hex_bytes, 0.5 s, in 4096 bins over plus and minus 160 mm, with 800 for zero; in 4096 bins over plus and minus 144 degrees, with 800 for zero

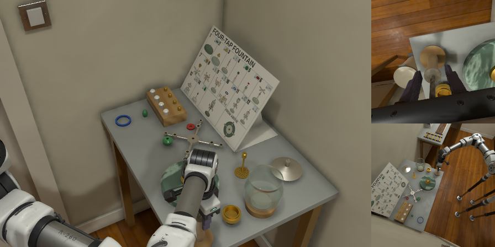R 37 956 658, 0 100 0, -52 0 86, 47. Base. Camera 1063, 0 67 74, 100 0 0

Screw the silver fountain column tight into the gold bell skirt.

802800803800800800A78800800800
